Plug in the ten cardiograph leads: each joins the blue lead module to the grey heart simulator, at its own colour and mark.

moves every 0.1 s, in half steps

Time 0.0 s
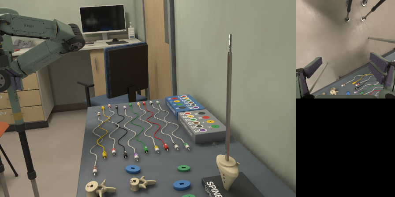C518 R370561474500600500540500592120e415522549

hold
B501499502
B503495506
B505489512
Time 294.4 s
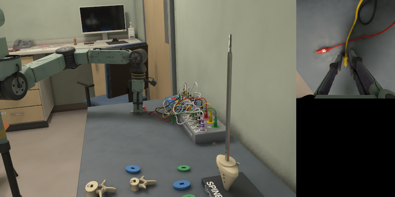C518 R480610560493600500494500400019e397548583

R500512500
R500506500
R500504500500500500481
hold
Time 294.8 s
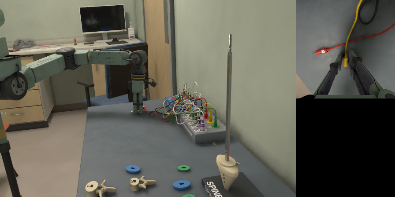C518 R480611560493600500494499400017e396549583

hold
hold
hold
hold
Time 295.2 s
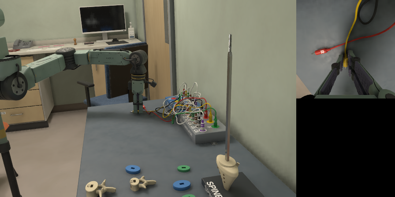C518 R480611560493600500494499400011e397549583

hold
hold
R502482500505496493500e488482502
R505458497509490486500e482464502
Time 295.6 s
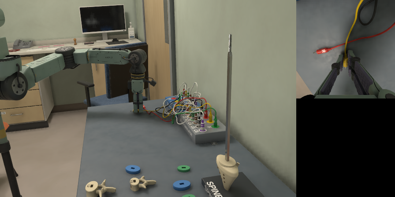C518 R480609560497600502496502400011e396547583

R516434491510486480500e484458499
R529424490509484476500e489458496
R541424492511482475500
R549426490513482473500
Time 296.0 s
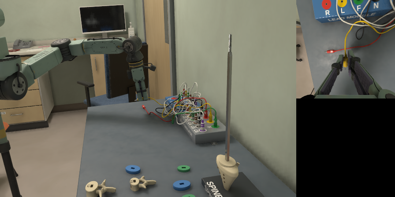C518 R487593558513598511510510401011e394538582

R554434493513482473500
R555446499513482471500e511468485
R555460501513482471500
R549470502515484471500
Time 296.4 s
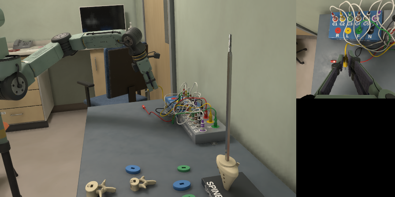C518 R499582558531592523526515405011e397532579

R546478505516484470500
R540484506515486471500
R538490507515486471500
R534494507516488470500
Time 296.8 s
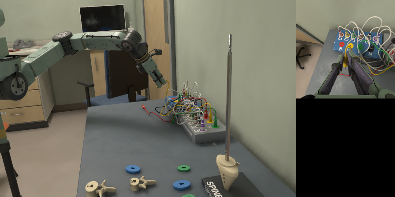C518 R508579559547580538540519410011e399530578

R532498508516488470500e507494495
R528502507516488468500
R526504507516490468500
R526508507516490468500
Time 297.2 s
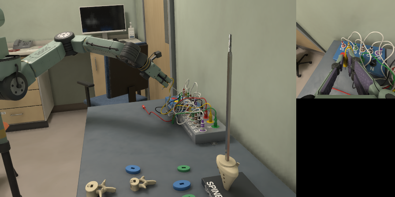C518 R514579561560562551552518417011e401531577

R524510507514492469500
R522512506514494467500
R520514506514496467500
R520516506512500467500
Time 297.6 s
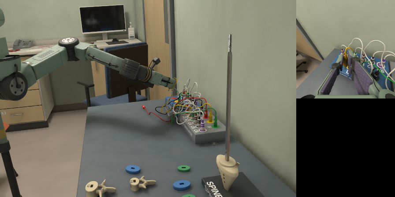C518 R519582562570540559559512421011e404537577

R518520507509506465500
R514520507508512468500
R512522508504520471500
R510522508503526475500e462540524
